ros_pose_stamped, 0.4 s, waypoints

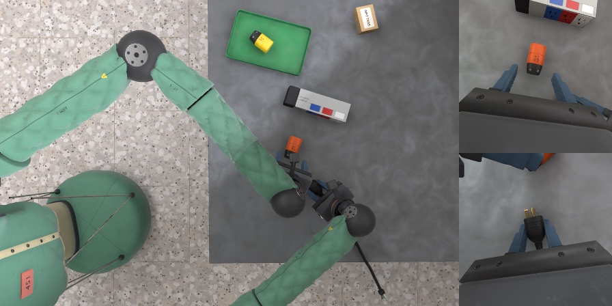R 989 37 883, -26 40 -88, 84 54 0, 34. L 925 140 929, 28 46 -84, 86 -52 0, 70. Camera 736 161 2030, 1 3 -100, 98 -19 0
right_pose: {position: {x: 0.9894, y: 0.0375, z: 0.8835}, orientation: {x: -0.465, y: -0.850, z: -0.117, w: 0.220}}
right_gripper: {position: 0.0339}
left_pose: {position: {x: 0.9254, y: 0.1397, z: 0.9291}, orientation: {x: -0.836, y: -0.471, z: -0.246, w: 0.139}}
left_gripper: {position: 0.0700}

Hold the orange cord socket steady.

right_pose: {position: {x: 0.9896, y: 0.0377, z: 0.8835}, orientation: {x: -0.464, y: -0.850, z: -0.117, w: 0.220}}
right_gripper: {position: 0.0241}
left_pose: {position: {x: 0.9347, y: 0.1578, z: 0.8796}, orientation: {x: -0.836, y: -0.467, z: -0.250, w: 0.140}}
left_gripper: {position: 0.0582}
